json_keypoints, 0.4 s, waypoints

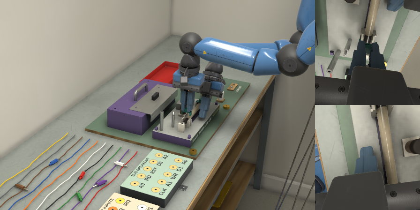R 481 -89 62, 25 44 -86, 87 -50 0, 0. L 546 -40 120, 1 0 -100, -87 49 -1, 11. Base. Camera 787 1435 873, -9 -89 -45, -100 8 2
{"right": {"points": [450.2, -141.3, 166.0, 471.9, -84.0, 62.4, 489.2, -94.0, 62.4]}, "left": {"points": [545.1, -39.5, 240.3, 532.5, -32.1, 120.2, 559.2, -47.1, 120.4]}, "base": [0.0, 0.0, 0.000]}

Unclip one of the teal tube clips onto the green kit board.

{"right": {"points": [452.6, -140.2, 190.7, 471.4, -87.4, 84.1, 488.9, -97.4, 84.1]}, "left": {"points": [557.8, -7.3, 251.6, 549.3, -2.3, 131.6, 567.0, -12.3, 131.6]}, "base": [-0.1, -0.1, 0.000]}
